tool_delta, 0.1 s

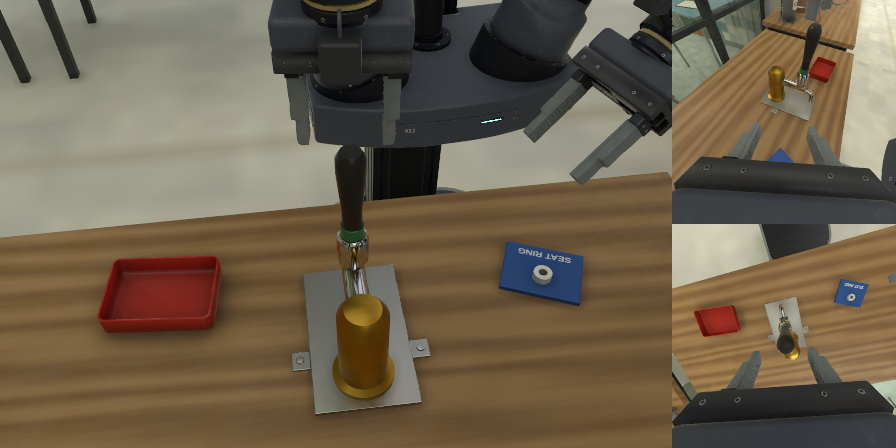R -4 360 457, 0 100 0, 100 0 -5, 66. L 218 437 508, -69 64 -33, -43 0 90, 66. Camera 658, -3 73 68, 100 4 0

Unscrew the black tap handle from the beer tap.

R500500503500500500500 L500500500
